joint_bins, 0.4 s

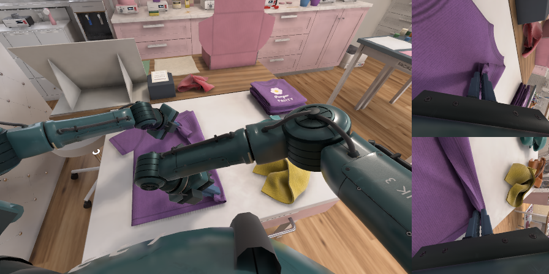R joints 82 -19 -113 82 76 -110 78, 348 41 827, 29 -60 -75, 32 -67 67, 5. L joints 59 51 -78 98 39 -49 123, 588 235 828, 66 -13 -74, 65 -40 65, 6. Torso joints 364. Base. Head 11 46. Camera 108 16 1294, 68 14 -72, 20 -98 0

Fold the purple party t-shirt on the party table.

131 132 130 133 129 127 128 59 131 124 129 125 131 124 125 56 128 128 128 128 128 128
